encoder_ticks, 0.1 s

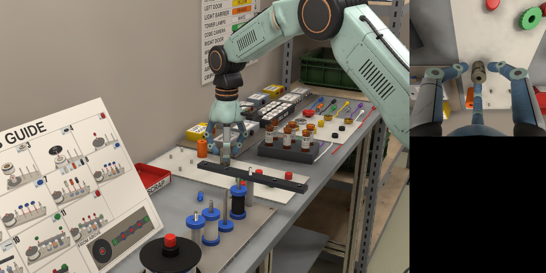R joints 21 34 77 5 60 -84, 530 -202 43, 0 1 -100, 48 88 1, 42, tips 0 -29 146, 25 15 147, -25 14 147. Torso joints 212. Base. Camera -57 858 543, 49 -80 -35, -85 -52 0
2283,2438,2924,2100,2726,1094,42,0,-29,146,25,15,147,-25,14,147,212,0,0,2048

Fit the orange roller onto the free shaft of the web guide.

2283,2427,2914,2099,2746,1096,41,0,-29,146,25,14,147,-25,14,147,212,0,0,2048
